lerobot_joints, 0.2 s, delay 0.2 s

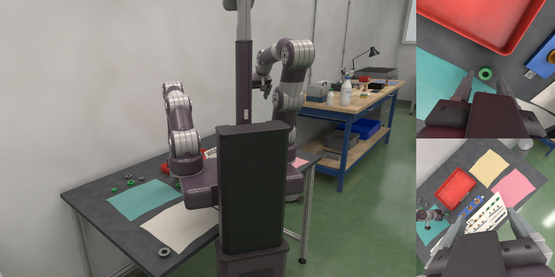R joints 1 -19 -12 134 1 44 -1, 350 -189 468, 54 0 -84, 0 -100 -1, 94. L joints 2 45 21 103 0 11 -37, 421 200 43, 0 0 -100, -58 -82 0, 53. Torso joints 806. Base. Camera -941 287 761, 92 -17 -34, -20 -98 -4
{"right_j1.pos": 0.5, "right_j2.pos": -18.9, "right_j3.pos": -11.9, "right_j4.pos": 133.7, "right_j5.pos": 0.8, "right_j6.pos": 44.4, "right_j7.pos": -0.8, "right_grip.pos": 100, "left_j1.pos": 1.8, "left_j2.pos": 45.0, "left_j3.pos": 20.9, "left_j4.pos": 102.6, "left_j5.pos": -0.3, "left_j6.pos": 11.4, "left_j7.pos": -36.7, "left_grip.pos": 56, "t1.pos": 806.1, "forward.pos": 0.0, "left.pos": 0.0, "turn_left.pos": 0.0}

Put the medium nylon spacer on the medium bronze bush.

{"right_j1.pos": 0.5, "right_j2.pos": -18.9, "right_j3.pos": -11.9, "right_j4.pos": 133.8, "right_j5.pos": 0.7, "right_j6.pos": 44.4, "right_j7.pos": -0.7, "right_grip.pos": 100, "left_j1.pos": 1.9, "left_j2.pos": 49.2, "left_j3.pos": 21.9, "left_j4.pos": 99.6, "left_j5.pos": -0.2, "left_j6.pos": 9.0, "left_j7.pos": -36.8, "left_grip.pos": 56, "t1.pos": 806.1, "forward.pos": 0.0, "left.pos": 0.0, "turn_left.pos": 0.0}
